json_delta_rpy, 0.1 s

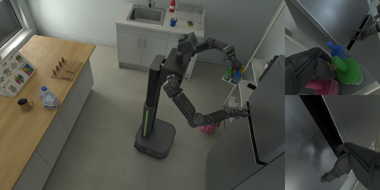R 705 -39 366, 66 53 53, 53 16 -83, 75, tips 12 -4 105, 20 83 105, 5 83 105, -8 34 55, -18 33 50. L 507 208 481, 18 -5 -98, -95 25 -19, 10, tips 11 -23 104, 13 -55 105, 5 -38 53, -9 -36 47, -18 -35 43. Base. Camera 227 -1234 1611, -22 60 -77, 92 39 5

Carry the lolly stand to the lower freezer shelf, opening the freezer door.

{"right": {"position": {"x": 1.3, "y": 0.8, "z": 1.2}, "rotation": {"roll": 0.5, "pitch": -0.9, "yaw": 0.2}, "grip": 0.88, "thumb": {"thumb_x": 0.0, "thumb_y": 1.9, "thumb_z": 0.5}, "index": {"index_x": 0.1, "index_y": -1.7, "index_z": 0.0}, "middle": {"middle_x": 0.0, "middle_y": -1.4, "middle_z": 0.0}}, "left": {"grip": 0.00}}
